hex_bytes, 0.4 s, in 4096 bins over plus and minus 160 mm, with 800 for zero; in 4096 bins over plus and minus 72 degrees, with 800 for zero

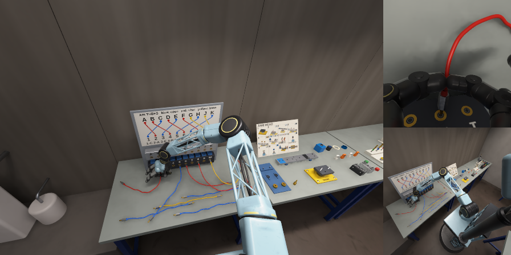R -232 942 698, -26 96 3, -94 -25 -24, 0, tips 0 -12 159, 30 95 176, 0 8 160, -30 95 176. Base. Head -9 36. Camera 1009, 0 58 81, 100 0 0

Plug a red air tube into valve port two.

75F7F285D800800800FF1800800800800800800800800800800800800800800800800800
